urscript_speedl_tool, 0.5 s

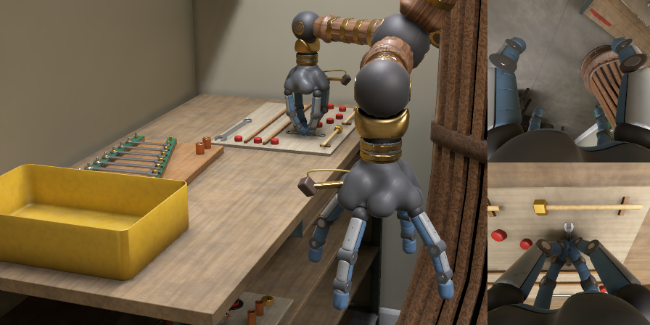R 161 623 2163, 0 100 0, -92 0 -39, 2, tips 0 -10 179, 12 1 180, 1 11 180, -12 -1 180. L 190 548 1118, 0 100 0, -80 0 60, 195, tips 0 110 179, 110 0 179, 0 -110 179, -110 0 179. Base. Camera 653, -1 32 95, 100 2 0

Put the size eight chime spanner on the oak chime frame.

speedl(in_tool([-0.007, 0.034, -0.072, 0.00, 0.00, 0.00]), a=5) # right
rq_move(255) # right
set_thumb([0.000, 0.000, 0.000]) # right
set_index([0.000, 0.000, 0.000]) # right
set_middle([0.000, 0.000, 0.000]) # right
set_ring([0.000, 0.000, 0.000]) # right
speedl(in_tool([-0.001, -0.001, 0.000, 0.00, 0.00, 0.00]), a=5) # left
rq_move(0) # left
set_thumb([0.000, 0.000, 0.000]) # left
set_index([0.000, 0.000, 0.000]) # left
set_middle([0.000, 0.000, 0.000]) # left
set_ring([0.000, 0.000, 0.000]) # left
set_base([0.000, 0.000, 0.000])
